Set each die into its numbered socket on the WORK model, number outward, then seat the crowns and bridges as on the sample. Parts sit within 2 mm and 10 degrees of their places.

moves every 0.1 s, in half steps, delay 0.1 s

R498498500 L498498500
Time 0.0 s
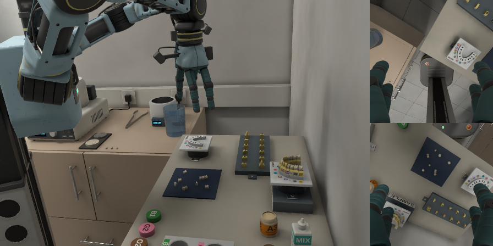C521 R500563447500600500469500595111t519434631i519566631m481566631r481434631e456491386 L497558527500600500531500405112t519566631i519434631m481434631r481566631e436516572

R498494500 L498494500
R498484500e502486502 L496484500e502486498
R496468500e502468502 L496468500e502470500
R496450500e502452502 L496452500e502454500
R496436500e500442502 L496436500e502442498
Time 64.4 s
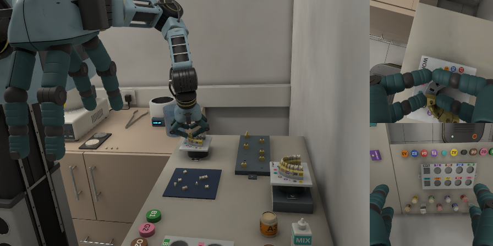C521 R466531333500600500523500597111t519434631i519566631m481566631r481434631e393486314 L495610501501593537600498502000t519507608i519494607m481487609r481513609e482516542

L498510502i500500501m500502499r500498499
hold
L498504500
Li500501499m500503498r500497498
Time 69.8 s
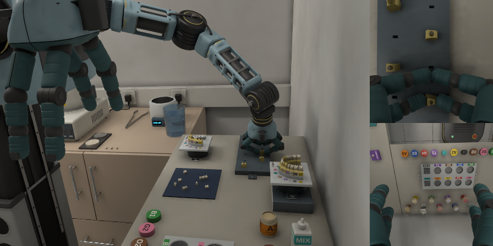C521 R466531332500600500523500597111t519434631i519566631m481566631r481434631e393487314 L550621484508593537598500479000t519507608i519493608m481486608r481514608e499527507

L498460502t500499499i500502498m500503498r500496498
L494436504t500501500i500500499m500502499r500498499
L478418507500504500500t500501500
L459412516500506500500t500500501
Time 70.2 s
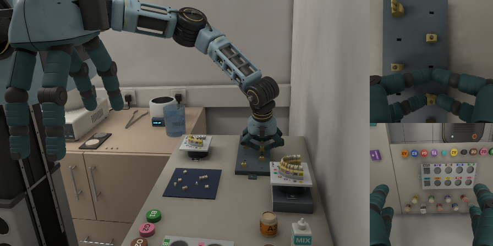C521 R466531332500600500523500597111t519434631i519566631m481566631r481434631e393487314 L550615484508593537598500478000t519508608i519493607m481486608r481514609e499522511

L429426526500510500500t500498499i500502499m500504498r500496498
L402446536500512500500e469450588
L382468543500516502500e459464590
L370484545500516502500t500501500i500500501m500501499r500498499
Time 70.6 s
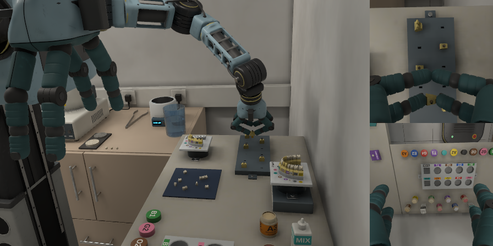C521 R466531332500600500523500597111t519434631i519566631m481566631r481434631e393487314 L542604487511593536596499474000t519507608i519493607m481487608r481513609e497515521

L366494547500516502500
L364498548500516502500
L364500546500516502500t500498499i500502498m500504498r500497498
L366502544500516502500i500502498
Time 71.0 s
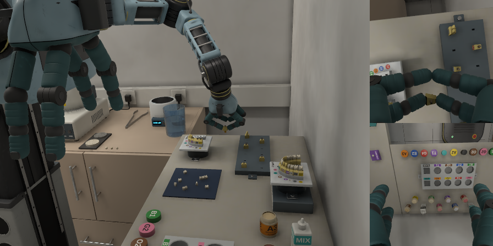C521 R466531333500600500523500597111t519434631i519566631m481566631r481434631e393487314 L520602495515593535593499464000t519508608i519493608m481486609r481513609e486512539

L380506541500514502500
L398512534500512502500t500500501i500500501m500502499r500498499
L429522524500508502500i500500501
L457530514i500499500
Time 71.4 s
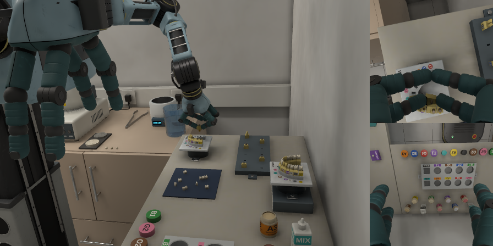C521 R466531333500600500523500597111t519434631i519566631m481566631r481434631e393487314 L503603501517593534590499457000t519507608i519493608m481487608r481513609e478513546

L480530507t500499499i500501499e494518502
L490524503i500502498m500503498r500497498e500516498
Le498512500
Lt500499499
